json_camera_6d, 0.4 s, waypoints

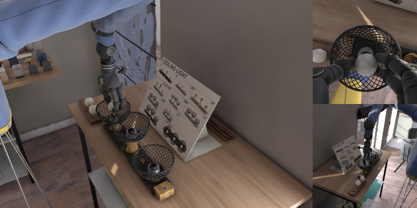R -189 5 1305, 2 83 56, 65 42 -64, 35, tips 0 -29 176, 15 29 178, -15 28 178. Base. Camera 877, -2 -83 -55
{"arm": {"position": [-0.189, 0.005, 1.305], "rotation": [0.764, -0.371, 0.529, 0.646, 0.418, -0.639], "gripper": 0.035, "thumb": [0.000, -0.029, 0.176], "index": [0.015, 0.029, 0.178], "middle": [-0.015, 0.028, 0.178]}, "base": [0.000, 0.000, 0.000]}

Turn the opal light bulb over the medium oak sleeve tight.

{"arm": {"position": [-0.187, 0.004, 1.305], "rotation": [0.995, 0.039, -0.087, -0.094, 0.559, -0.824], "gripper": 0.020, "thumb": [0.000, -0.017, 0.173], "index": [0.015, 0.019, 0.176], "middle": [-0.015, 0.020, 0.175]}, "base": [0.000, 0.000, -0.001]}
